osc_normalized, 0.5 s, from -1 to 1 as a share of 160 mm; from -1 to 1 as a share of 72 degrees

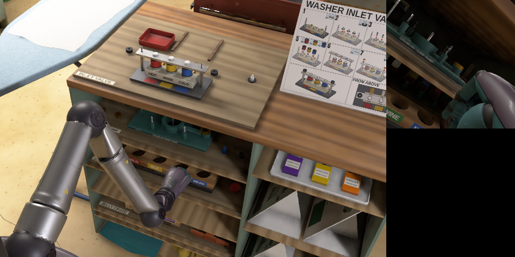R 587 -187 644, 65 -7 -76, 75 -8 65, 0, tips 21 44 80, 17 48 125, 7 44 75, -10 40 66, -22 39 60. Base. Camera -413 -505 1856, 71 19 -68, 29 -96 3

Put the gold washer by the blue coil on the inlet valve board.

[0.004, -0.001, -0.089, 0.000, 0.000, 0.000, 1.00, 0.000, 0.000, 0.000, 0.000, 0.000, 0.000, 0.000, 0.000, 0.000, 0.000, 0.000, 0.000, 0.000, 0.000, 0.000, 0.000, 0.000, 0.000]
